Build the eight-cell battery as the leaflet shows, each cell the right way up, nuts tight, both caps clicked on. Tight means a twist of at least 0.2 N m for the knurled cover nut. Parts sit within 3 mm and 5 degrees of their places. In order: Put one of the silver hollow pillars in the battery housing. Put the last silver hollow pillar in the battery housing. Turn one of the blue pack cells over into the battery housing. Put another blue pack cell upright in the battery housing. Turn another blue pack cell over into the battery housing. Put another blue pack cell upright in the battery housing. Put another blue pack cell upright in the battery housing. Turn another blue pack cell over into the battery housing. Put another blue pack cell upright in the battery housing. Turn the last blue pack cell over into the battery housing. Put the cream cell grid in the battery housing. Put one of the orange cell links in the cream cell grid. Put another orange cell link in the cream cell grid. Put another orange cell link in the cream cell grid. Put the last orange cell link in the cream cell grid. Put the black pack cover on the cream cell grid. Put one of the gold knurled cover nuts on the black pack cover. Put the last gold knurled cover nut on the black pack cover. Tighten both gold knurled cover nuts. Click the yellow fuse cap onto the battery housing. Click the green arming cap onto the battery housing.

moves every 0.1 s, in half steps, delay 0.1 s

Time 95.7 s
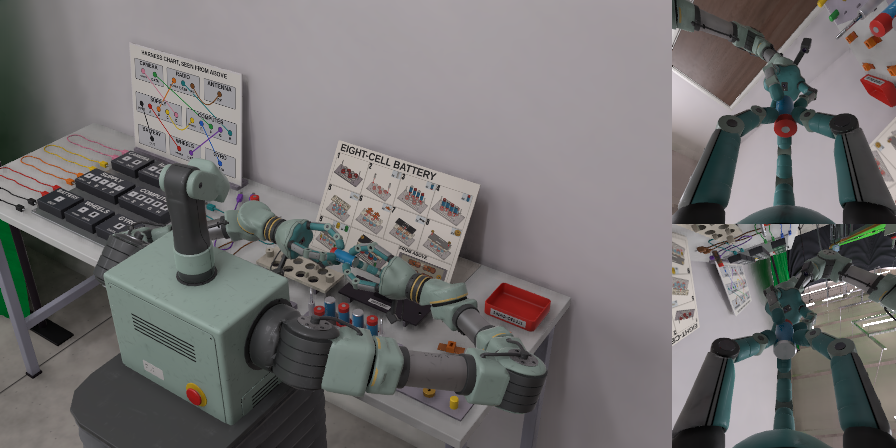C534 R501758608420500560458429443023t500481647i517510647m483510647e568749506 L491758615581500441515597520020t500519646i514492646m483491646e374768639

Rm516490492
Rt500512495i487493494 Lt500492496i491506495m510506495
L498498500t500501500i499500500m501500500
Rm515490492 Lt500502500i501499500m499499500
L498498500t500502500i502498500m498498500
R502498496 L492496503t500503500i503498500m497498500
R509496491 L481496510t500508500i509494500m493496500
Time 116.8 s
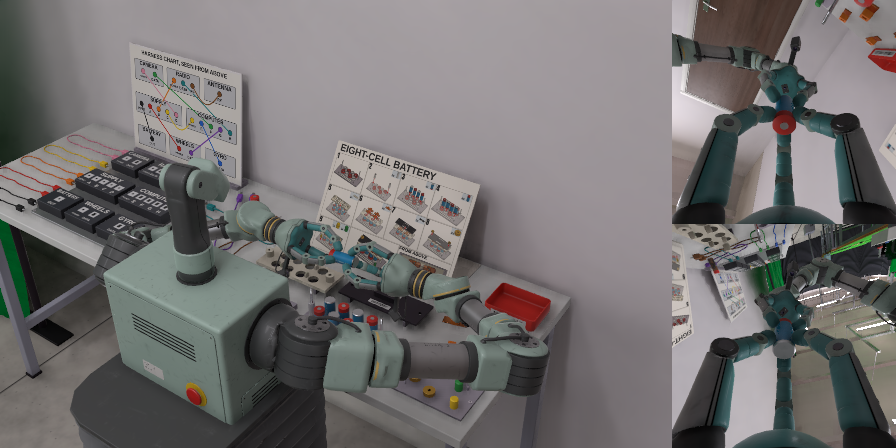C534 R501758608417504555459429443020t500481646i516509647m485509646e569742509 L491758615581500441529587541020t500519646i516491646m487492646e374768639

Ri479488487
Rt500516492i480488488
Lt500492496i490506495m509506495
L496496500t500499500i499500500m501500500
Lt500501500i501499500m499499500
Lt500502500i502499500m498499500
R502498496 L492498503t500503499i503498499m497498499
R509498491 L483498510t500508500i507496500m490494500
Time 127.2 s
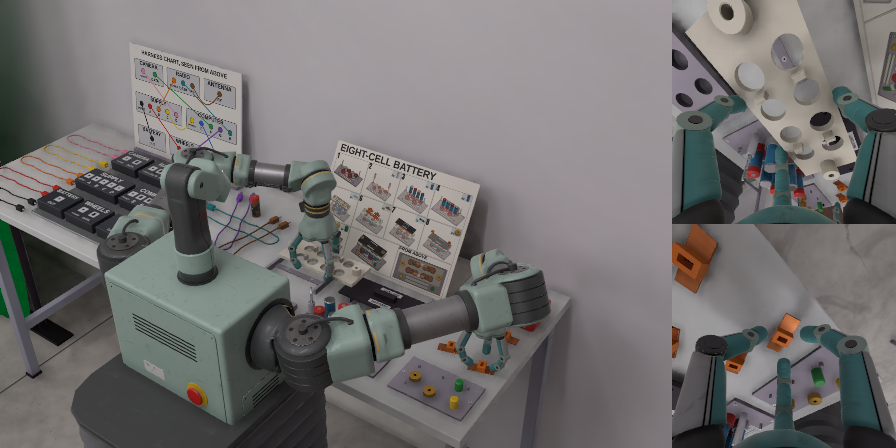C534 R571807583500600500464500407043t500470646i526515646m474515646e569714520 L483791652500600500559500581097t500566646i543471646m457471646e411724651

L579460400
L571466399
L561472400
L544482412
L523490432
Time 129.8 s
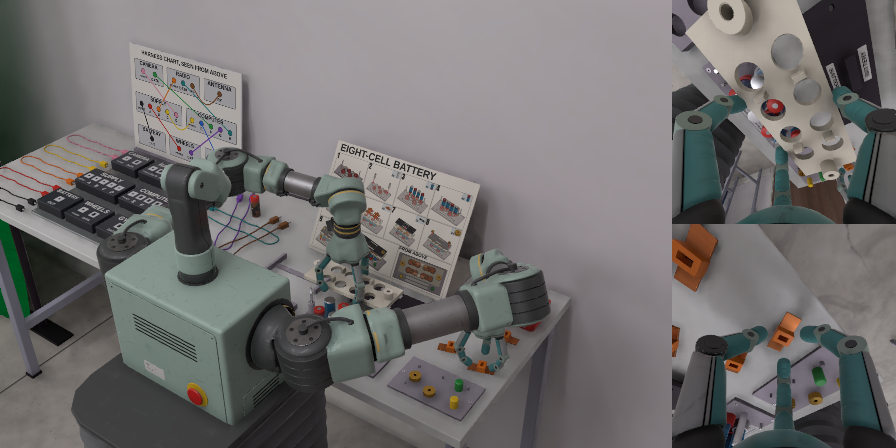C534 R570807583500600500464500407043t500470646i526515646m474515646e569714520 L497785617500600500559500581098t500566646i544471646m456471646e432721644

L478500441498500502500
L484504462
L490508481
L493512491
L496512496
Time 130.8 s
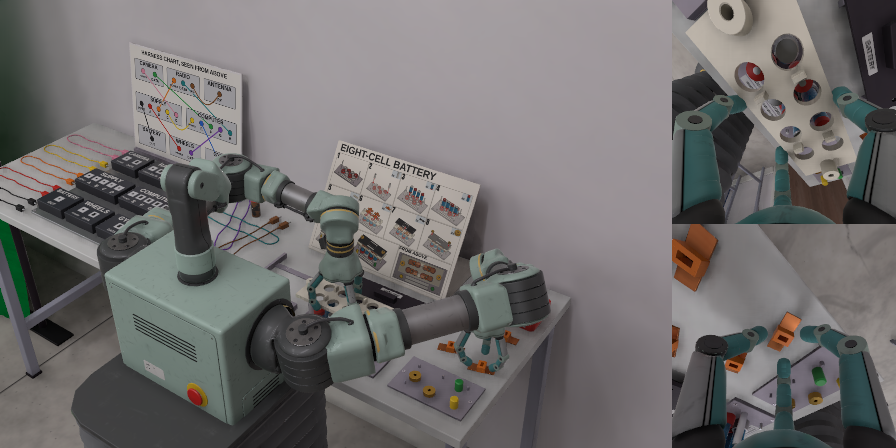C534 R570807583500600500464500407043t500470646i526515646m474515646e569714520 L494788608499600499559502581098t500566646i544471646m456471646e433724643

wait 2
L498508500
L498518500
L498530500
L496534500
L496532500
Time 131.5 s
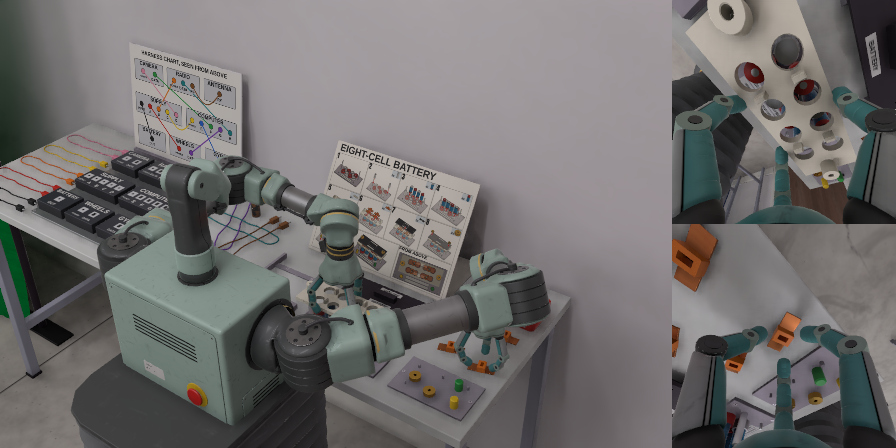C534 R570807583500600500464500407043t500470646i526515646m474515646e569714520 L494791608499600499559502581098t500566646i544471646m456471646e433726643

L496526500
L496524500
L496520500
L498514500
hold
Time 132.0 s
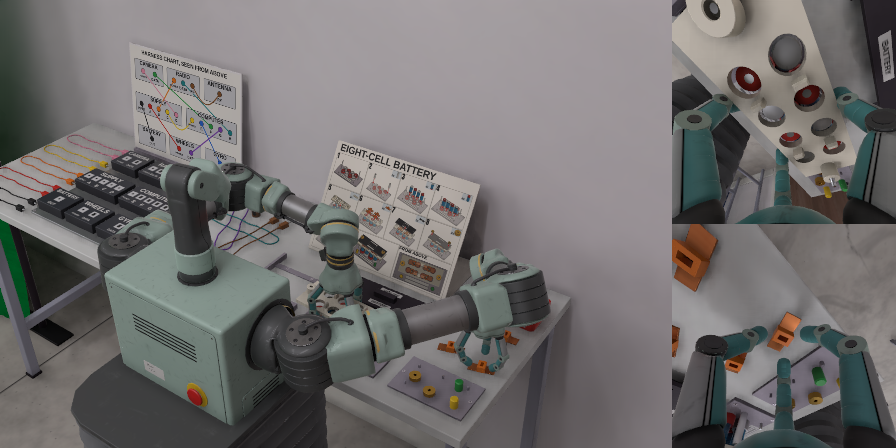C534 R570807583500600500464500407043t500470646i526515646m474515646e569714520 L494797608499600499559502581099t500565646i545472646m455471646e433730643

hold
hold
L496498500498500498500
L496500500496500496500
L496504500494500495500
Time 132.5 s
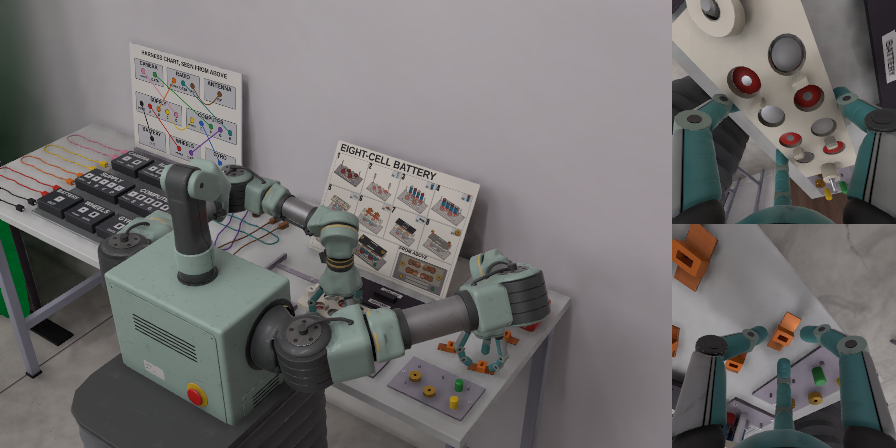C534 R570807583500600500464500407043t500470646i526515646m474515646e569714520 L494798608499600498559502581099t500565646i545472646m455471646e433731643

L496506500493500493500
L496508500
L496506500494500495500
L498504498
hold
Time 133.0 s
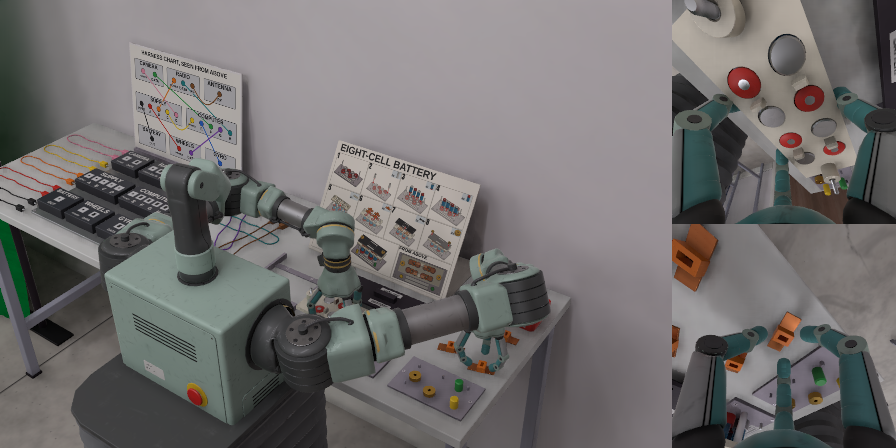C534 R570807583500600500464500407043t500470646i526515646m474515646e569714520 L494800608503600494559503580099t500565646i545471646m455471646e430734644

hold
hold
R498506500500498500500t500502500i498499500m502499500 Li501502500m500503500
R498514502t500505500i496498500m504498500 Lt500498501i504500501m497501501
R498520502 Lt500504501i511496501m489497501
R498520502500498500500t500505500i496498500m504498500 Lt500507500i516493500m484494500
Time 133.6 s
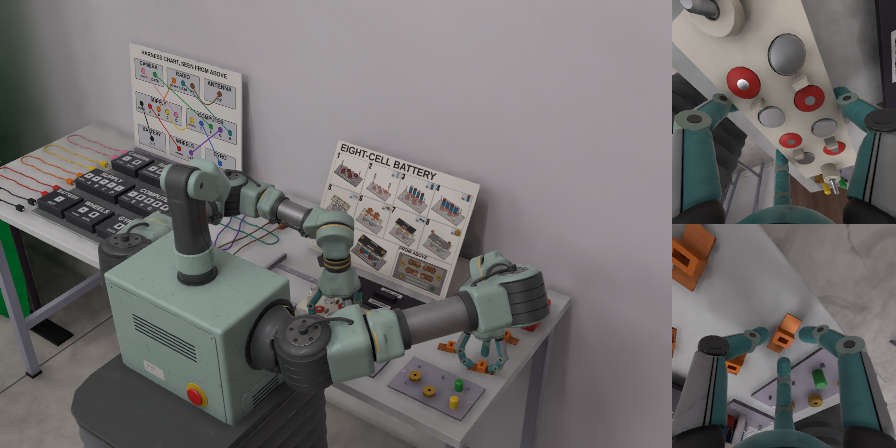C534 R570808583500600500465500406038t500473646i524514646m476514646e569715520 L494800608503600494559503581101t500565647i547471647m453470647e430734644

R498514500t500505500i496498500m504498500 Lt500508500i514493500m485493500
Rt500505500i496498500m504498500 L496494500i509495499m491495499
R496500500t500505500i496498500m504498500 L496482500
Rt500505500i496498500m504498500 L496468502
Rt500505500i496498500m504498500 L493448507t500499500
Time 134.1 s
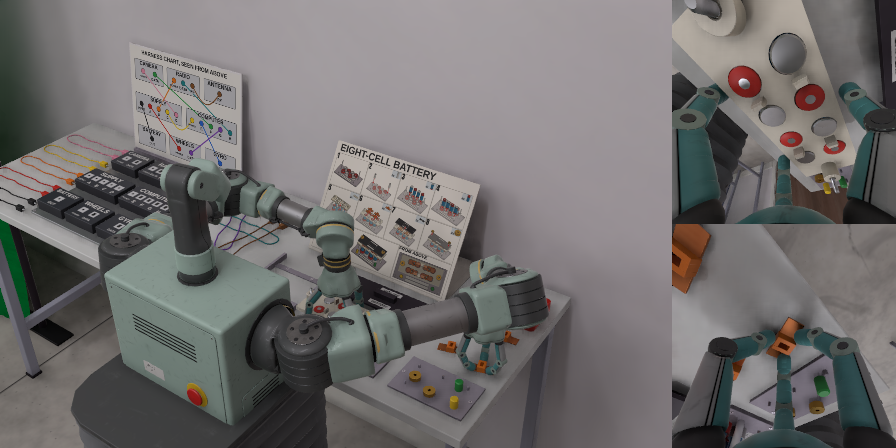C534 R570811583500600500466500406024t500481647i518511646m482511646e569717521 L494798608503600494559503580130t500574647i563463647m437464647e430733644

Rt500499500i496498500m504497500 L488432517
Rt500499500i499499500m504497500 L471424545502500500500
Ri501500500m502499500 L452426573504500502500
Rt500506498i496498498m504498498 L435436596504500502500
R498498500t500508497i493496496m506497496 L426446609504500502500
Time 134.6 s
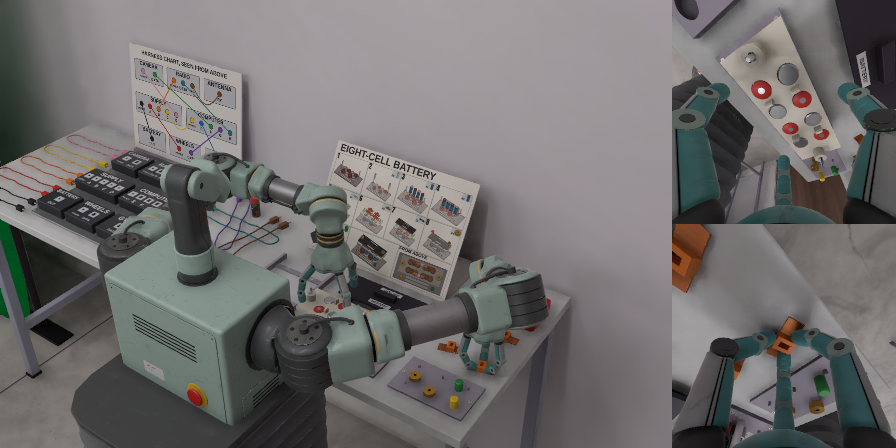C534 R570811583500600500466500406021t500481647i517509646m485508647e568717521 L488785618502600495559502580130t500573647i563463647m437463647e421723648

R498488500i492496497 L423456614504500502500
R492472501m506497497 L421462616506500503500
R473446507500502500500 L421468616
R450428515500506500500t500502499 L421476616506500503500
R423420526500508500500i493498497m507498497 L424488612
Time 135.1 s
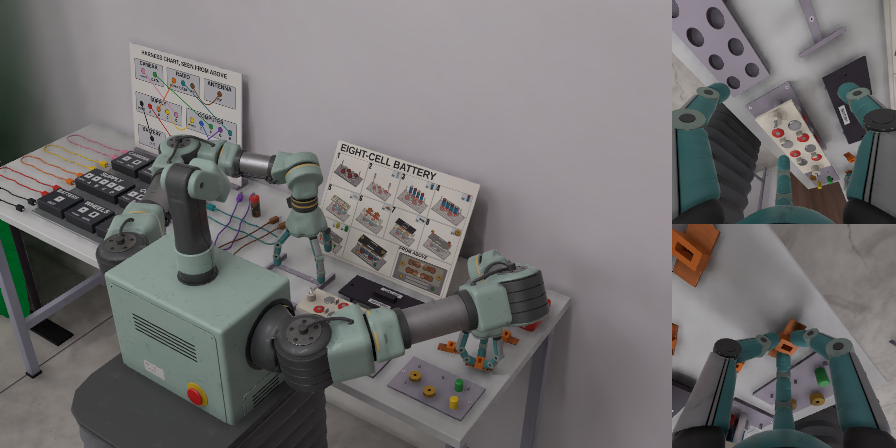C534 R567805584499600500465500406016t500485645i516508646m485508646e568713521 L472778642501600498559501580130t500573647i563463647m437463647e401715652

R402422534500510500500 L428500605504500502500
R387428538500510500500i492498497 L445512579
R383434540500512500500 L464520552
R379440539500512500500 L481516524
R377446539500514500500i492498497m507499498
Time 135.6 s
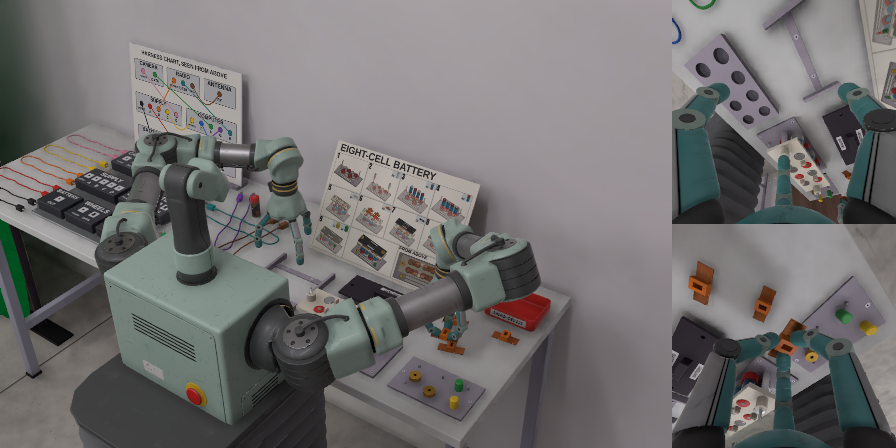C534 R548792592500600500458500409016t500485645i515508646m485508646e565706527 L462779657500600499559501580130t500573647i563463647m437463647e392715652

R375450541500514500500e456466576 L498500500
R373454541500512500500
R373458543500512500500m508499497
R371462542500512502500t500502500
R371468542500512502500
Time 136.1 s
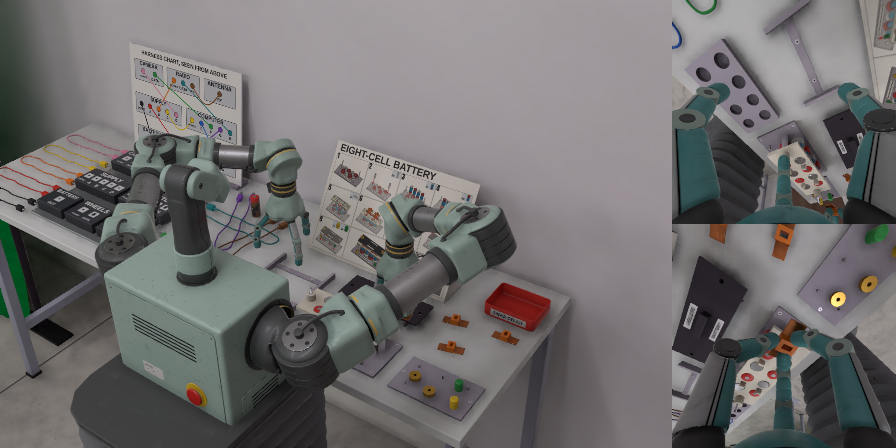C534 R523782601500600500450500413017t500485645i515509646m485508646e557699541 L462780658500600500559500580130t500573647i563463647m437463646e391716652

R371476542500512502500i492499497
R371488542500512500500
R371500542500512500500t500501499
R381520537m507500497 L500498498
R400538531502506500500
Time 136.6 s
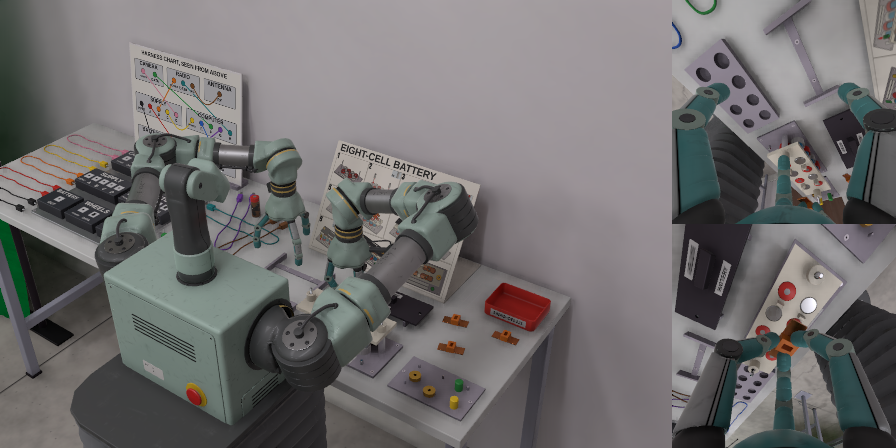C534 R496780610500600500443500418017t500485646i515509646m485508646e543697559 L462780658500600500559500580130t500573647i563463647m437463646e391716652

R431546521
R463542510m508499497
R486528502
hold
R498502498
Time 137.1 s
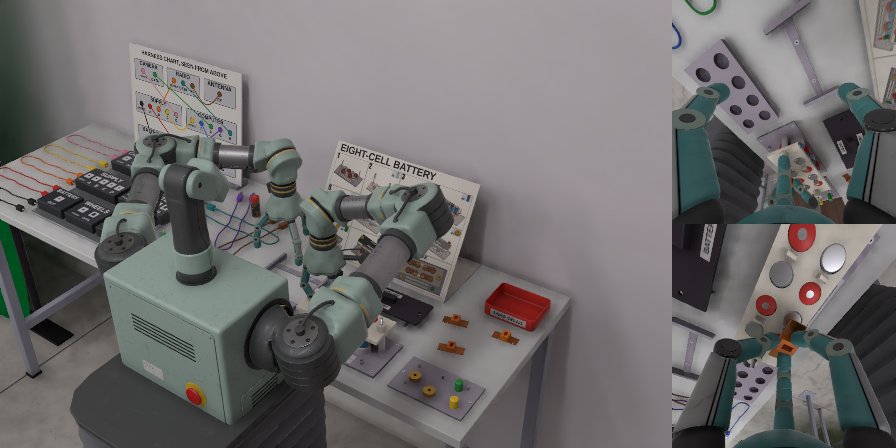C534 R485788614500600500441500419017t500485646i515509646m485509646e533703569 L462780658500600500559500581130t500573647i563463647m437463646e392716652

hold
hold
hold
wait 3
R503498494 L502496496
R505498494 L503496494
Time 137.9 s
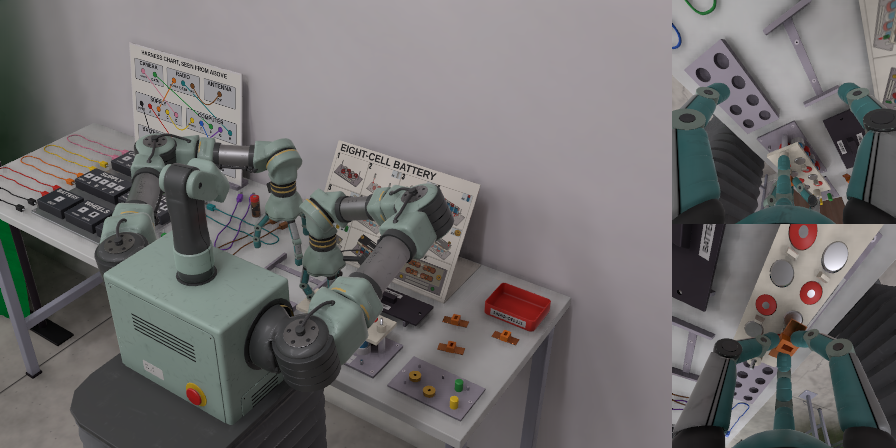C534 R485788614500600500441500419017t500485646i515509646m485509646e533704569 L462780658500600500559500581130t500573647i563463647m437463646e391716652

hold
L503496494
hold
hold
hold
R500500498496500502500
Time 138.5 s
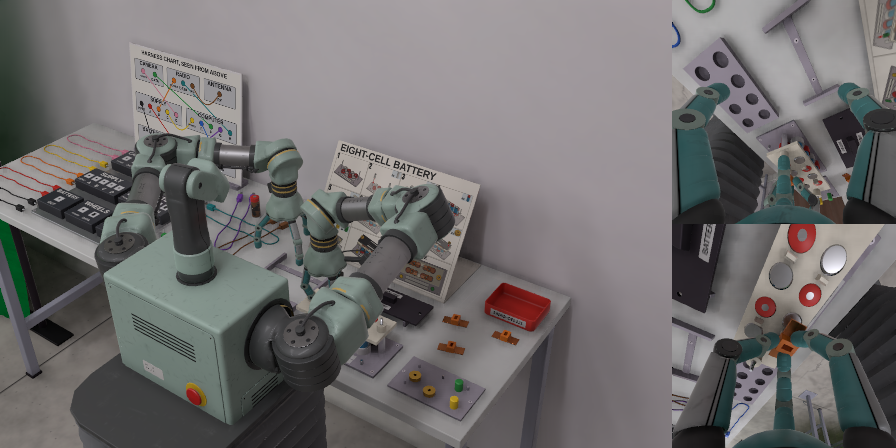C534 R485788614500600500441500419017t500485646i515509646m485509646e534704569 L462780658500600500559500580130t500573647i563463647m437463646e392716652

R500502500493500505500
R502504500491500505500
R502504502493500505500
R502506500496500504500
R500508498
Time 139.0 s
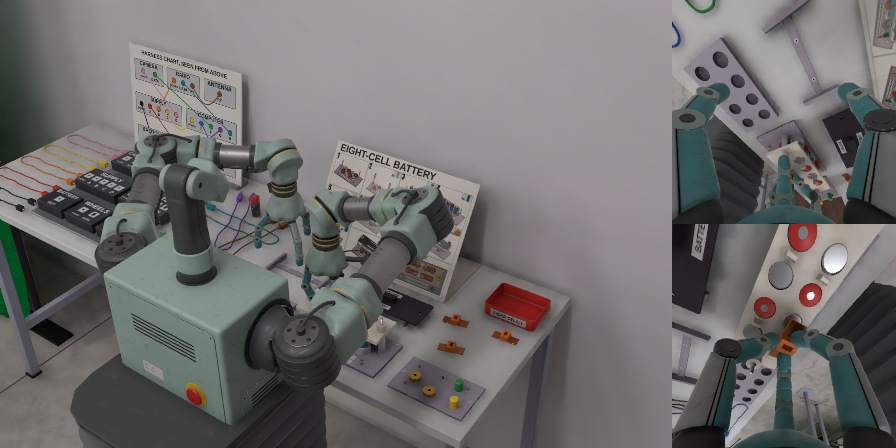C534 R486789614497600496441495419017t500485646i515509646m485509646e534705569 L462780658500600500559500580130t500573647i563463647m437463646e392716652

R500512496
R500514498
R500514498
R500514498
hold
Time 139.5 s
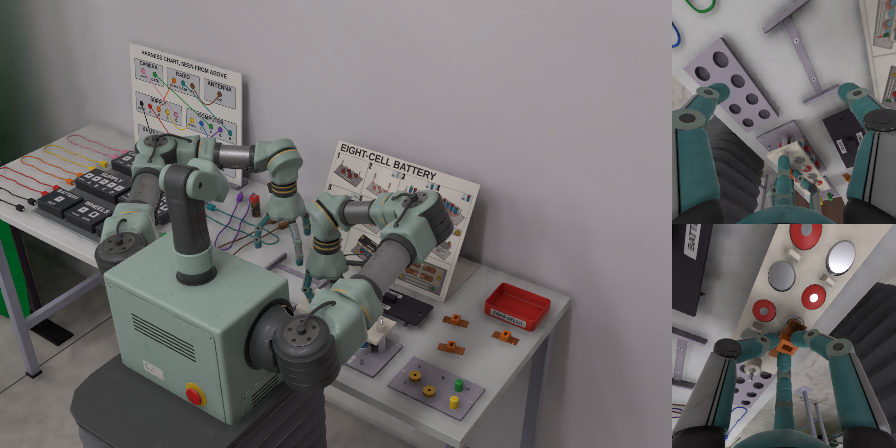C534 R485792614497600495442494419017t500485646i515509646m485509646e534708570 L462780658500600500559500580130t500573647i563463647m437463646e392716652

hold
hold
Ri494499498m506500498 Lt500496500i496502500m504502500
R500498496t500501500i498500499m502500499 Lt500488500i490506500m511506500
Rt500499500i501500500m499500500 Li490506500
R500496496t500498500i502501500m498501500 Lt500491500i490506500m510506500
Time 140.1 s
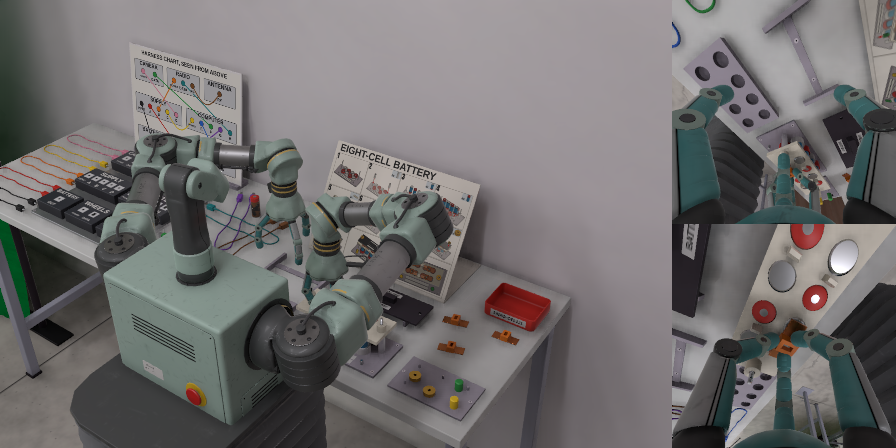C534 R485793614497600495442494419017t500485646i515509646m485509646e534708570 L462780658500600500559500581116t500566647i557467647m443467647e392716652

R500484498t500496500i503502500m497502500 Lt500495500i490506500m510506500
R506470499500502500500t500495500i504503500m496503500 Lt500496500i490506500m511506500
R532456497500510500500t500488500i509505500m491506500 Lt500495500i490506500m510506500
R565452495500520500500t500489501 Lt500493500i490506500m510506500
R602464491500530498500 Lt500492500i490506500m510506500
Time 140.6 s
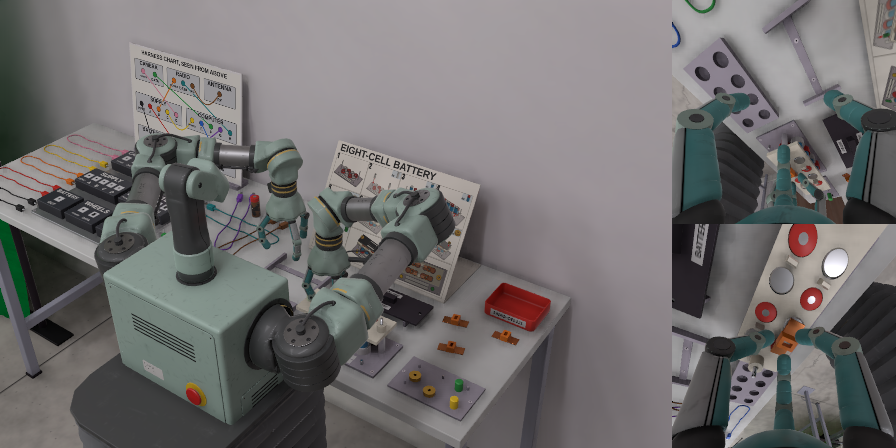C534 R488788615497600495439494421033t500476646i522513646m478513646e534706569 L462780658500600500559500580087t500557647i543475647m458475646e392716652

R626482489500538498500 Lt500491500i490506500m510506500
R640498489502542496500 Lt500492500i490506500m510506500
R644508487502542496500t500499500 Lt500489500i496503500m504503500
R644514487500542496500 Lt500488500i495503500m504502500
R644518487500542498500 Lt500488500m502501500
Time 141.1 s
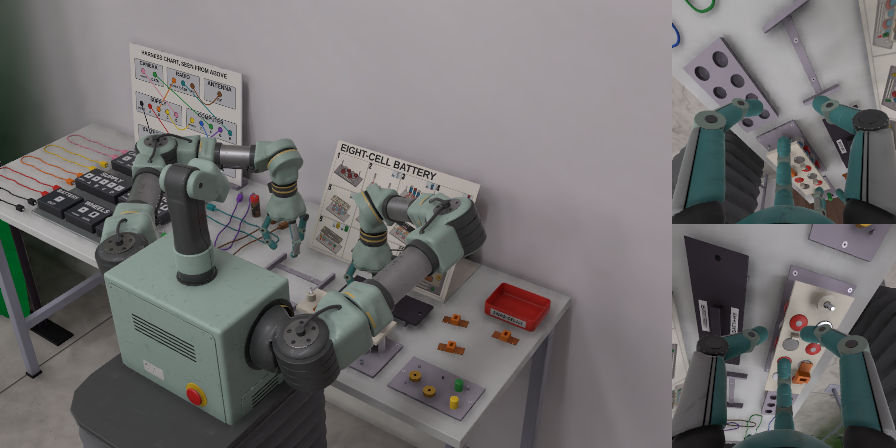C534 R514786613497600497420496440043t500471647i526515646m474515646e547704557 L463780658500600500559500580059t500543647i531483647m470483647e392716652

R642520485500542498500 Lt500498499i494503499m506503499
R642522485502542496500 Lt500497500i499500500m501501500
R642524485502540496500 Lt500497499i497501499m503502499
R642526487502540496500 Lt500492498i494503498m505503498
R642528487500538498500 Lt500499500i500501500m499500500
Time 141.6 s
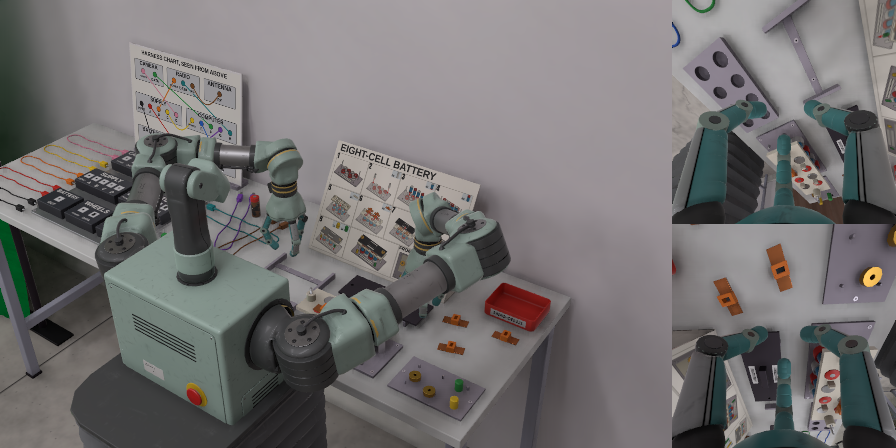C534 R543791611498600498406497465044t500470647i526515646m474515646e556708546 L462780658500600500559500580047t500534646i526485646m474485646e392716652

R642532487500538498500 Lt500500501i503499501m497498501
R640536487500536498500
R638538487502534496500
R630542488502528496500 Li501499500
R618544489502522496500
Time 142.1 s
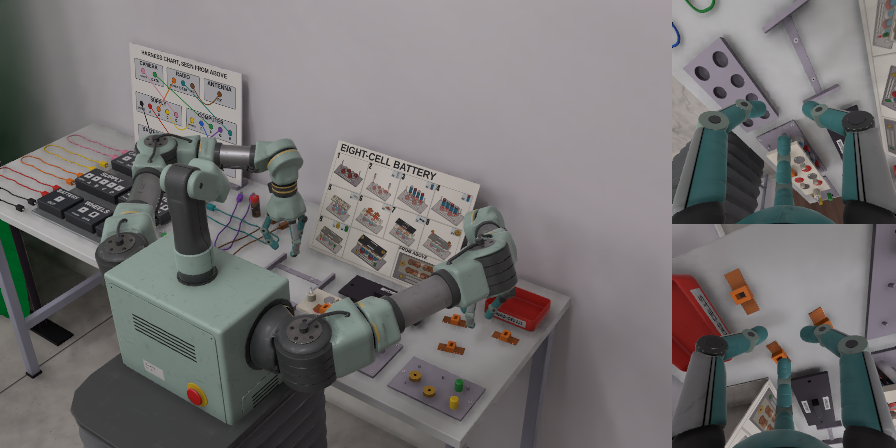C534 R572798609498600499400498491044t500470647i526515646m474515646e559717543 L463780658500600500559500580048t500532647i528484647m472484646e392716652

R587542491502514498500
R555536492
R527522495
R511510495
R500500498500500498500
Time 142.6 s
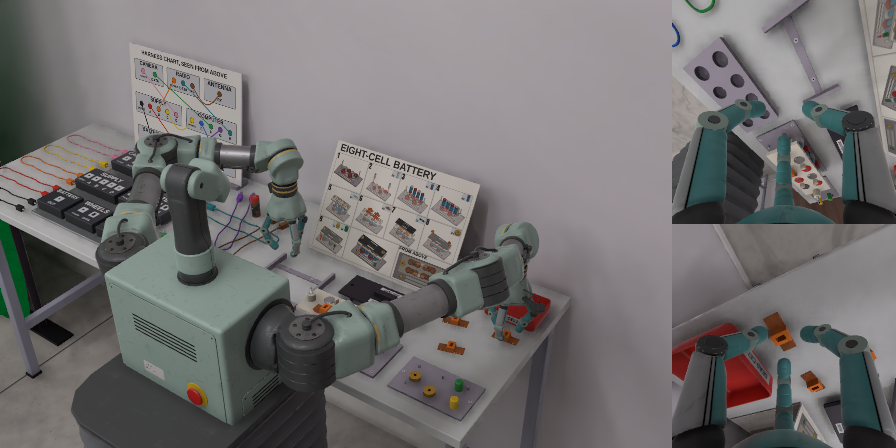C534 R587806608499600500400499499044t500470647i526515646m474515646e558726546 L463780658500600500559500580049t500532647i528484646m472484646e392716652

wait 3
R498498496
hold
L498498498
hold
hold
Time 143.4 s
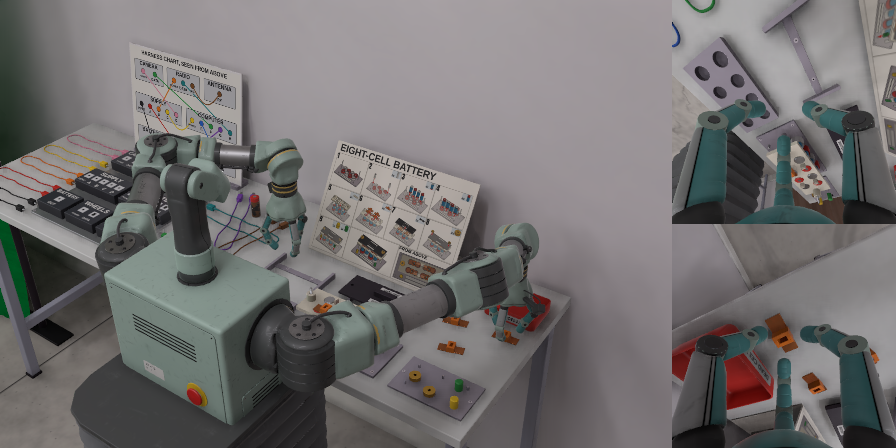C534 R588807608499600500400499499044t500470647i526515646m474515646e557727547 L463780658500600500559500580049t500532647i528484646m472484646e392716652

R496504498500502500500t500505500i496498500m503498500
R496512498500506500500
R496520500500508500500t500505500 L498498500
R496520500500508500500t500505500i496498500m503498500
R496514498t500505500m503498500
Rt500505500i497498500m503498500
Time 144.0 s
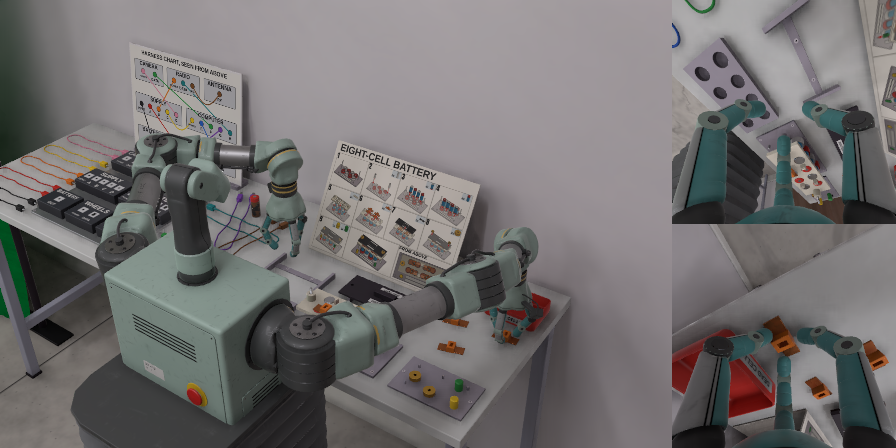C534 R588810608499600500400499503033t500477647i521512646m478513646e556729548 L462780658500600500559500580049t500532647i528484646m472484646e392716652

Rt500505500i496498500m503498500
R498498496t500505500m503498500
Rt500505500i496498500m503498500
Rt500505500i496498500m503498500
Rt500501500i496498500m501499500
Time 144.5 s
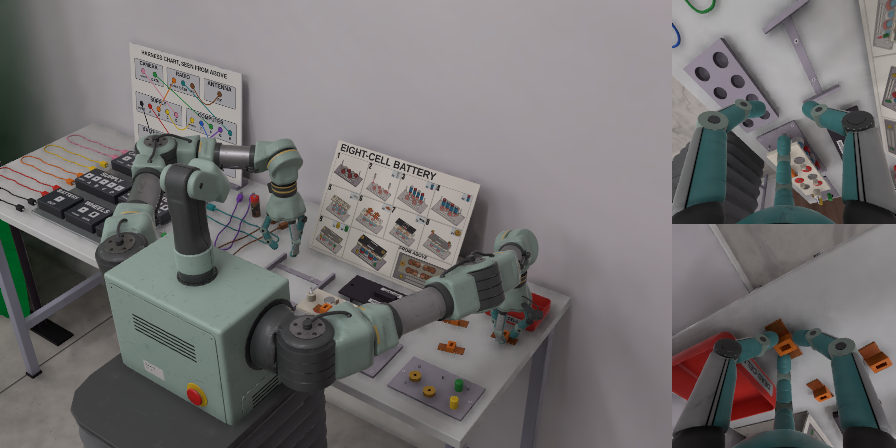C534 R588811608499600500400499503021t500484647i517510647m482511646e556730548 L462780658500600500559500580049t500532647i528484646m472484646e392716652

Rt500502499i498498499m502499499
Rt500505497i494496496m507496497
R496496498i495497497m506497498
R496486498t500503498i497498498m504497498
R490472497t500503499
R473452493
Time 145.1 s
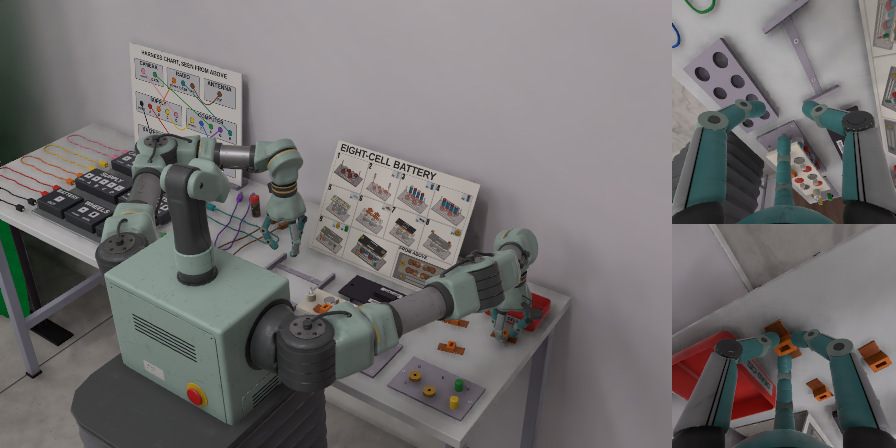C534 R588810608499600500400499503019t500485646i515509646m483510646e556730548 L462780658500600500559500580049t500532647i528484646m472484646e392716652

R447436490502502500500
R419426489
R399426489500504500500e513424469
R385432488t500504498
R378436489i497498499m504496498
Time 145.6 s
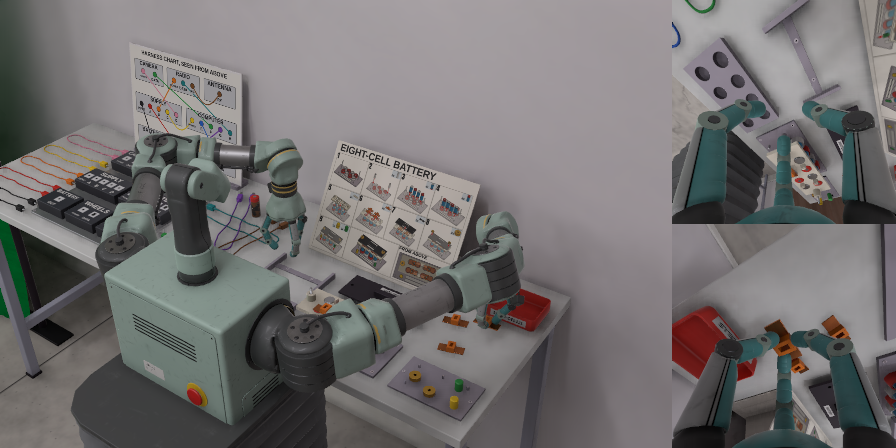C534 R572796607500600501400500505019t500485646i515509646m483510646e561715540 L462780658500600500559500580049t500532647i528484646m472484646e392716652

R377442487500504500500t500505497i496497498m505495497 L498498498
R375446488t500505498
R375450486500504502500
R373452486
R371456488498504502500
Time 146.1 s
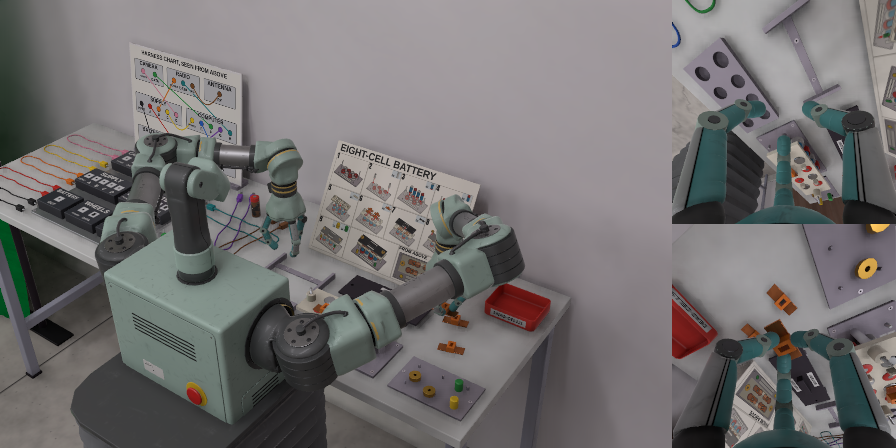C534 R549787605500600501400500507018t500485646i515509646m483510646e560706538 L462780658500600500559500580049t500532647i528484646m472484646e392716652

R371460488
R369466488
R367472488500502500500
R367482488500504500500
R369496486
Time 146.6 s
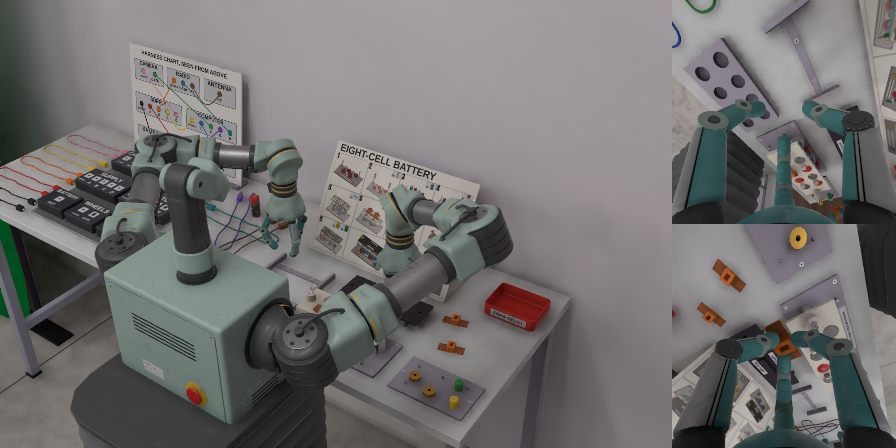C534 R520780603500600500400500509018t500485646i515509646m483510646e554699545 L462780658500600500559500580049t500532647i528484646m472484646e392716652

R383518487
R401536489
R434544493
R462540494
R484526496
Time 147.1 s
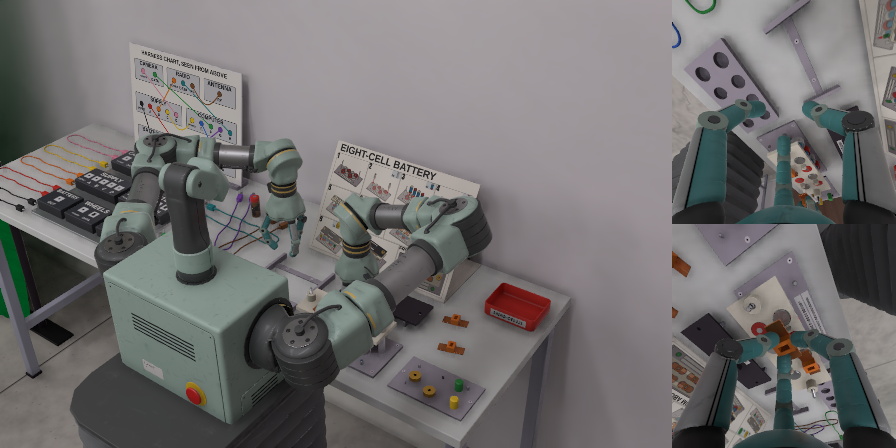C534 R502785602500600500401500510018t500485646i515509646m483510646e549702554 L462780658500600500559500580049t500532647i528484646m472484646e392716652

R494512495
hold
hold
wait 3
R502498496498500500500i497498499m504494498
R503500494496500500500
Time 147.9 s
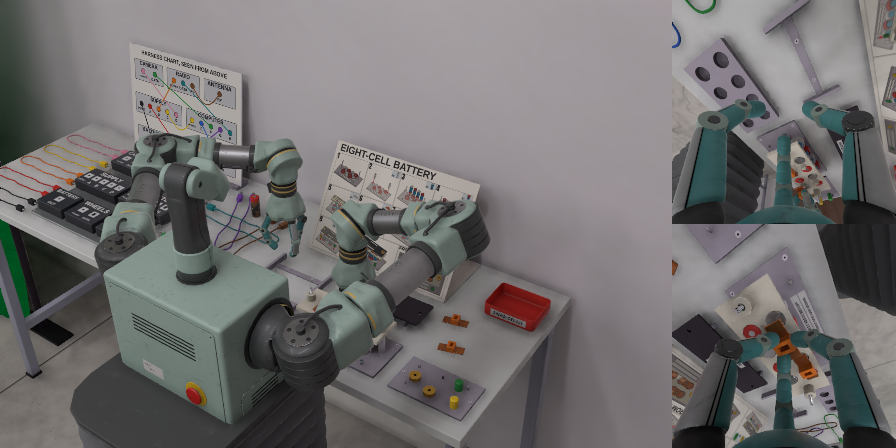C534 R501788602500600500401500510018t500485646i515509646m483510646e548704556 L462780658500600500559500580049t500532647i528484646m472484646e392716652

R503502494492500499500
R503504494492500499500
R503506494
R502508496
R500512496
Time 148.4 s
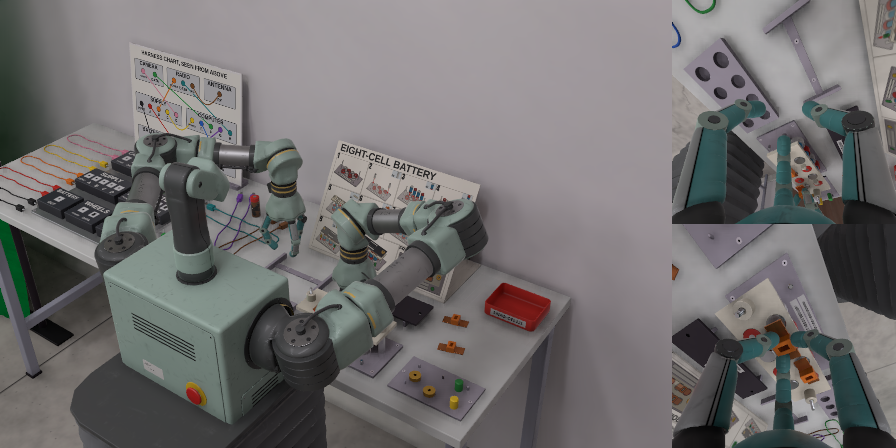C534 R501789601500600496401501510019t500485646i515509646m482509646e548705557 L462780658500600500559500581049t500532647i528484646m472484646e392716652

R500514498
R500514498
R500514496
hold
hold
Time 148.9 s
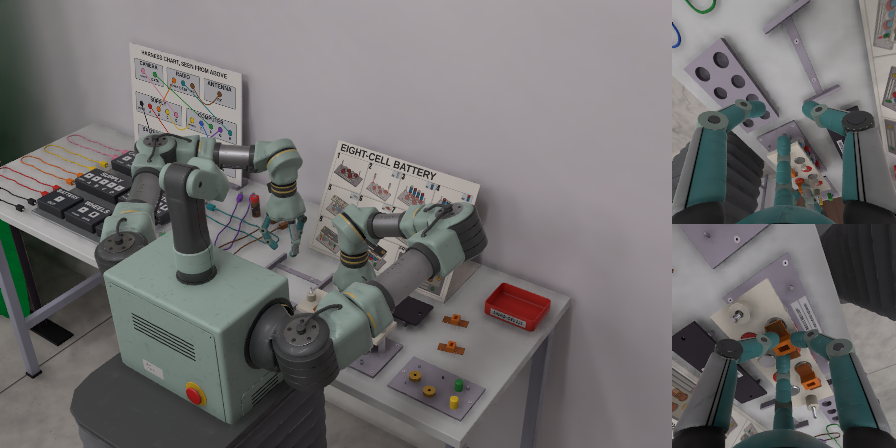C534 R502792601500600495401501510019t500485646i515509646m482509646e548707557 L462780658500600500559500580049t500532647i528484646m472484646e392716652

hold
R500498498498496500500
R500498498498494500500i498497499m505496497
R500498498500492500500
R500498496500490498500
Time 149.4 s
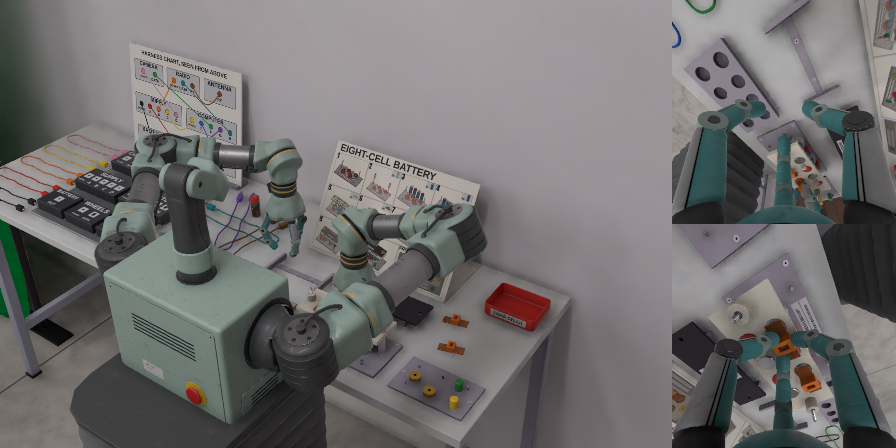C534 R502792601500600495400501509019t500485646i515509646m482509646e547707557 L462780658500600500559500580049t500532647i528484646m472484646e392716652

hold
hold
hold
R500498498
hold
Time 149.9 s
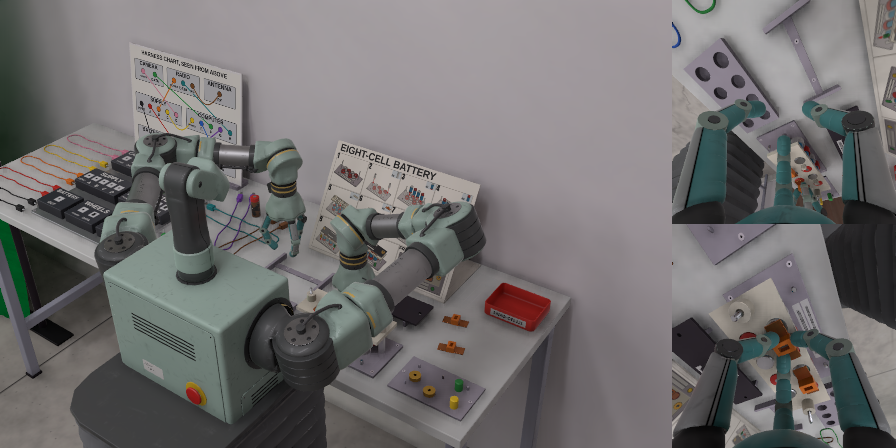C534 R502792601501600495400502504019t500485646i515509646m483509646e547707558 L462780658500600500559500580049t500532647i528484646m472484646e392716652

hold
Rt500503499i499499500m503498499
R500496496t500499500i499500500m500499500
Rt500498500i501501500m498501500
R500494496t500497500i502501500m497501500
